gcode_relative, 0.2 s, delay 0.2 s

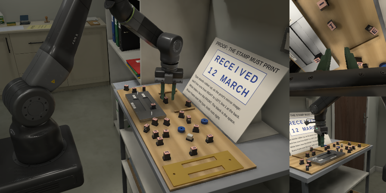R 577 84 70, 0 0 -100, 86 -51 -1, 30. Base. Camera 108 -727 554, 36 81 -46, 91 -41 0

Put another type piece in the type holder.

G91 G1 X33.2 Y-4.5 Z-2.9 A-0.1 B-0.1 C-12.9 S30.4
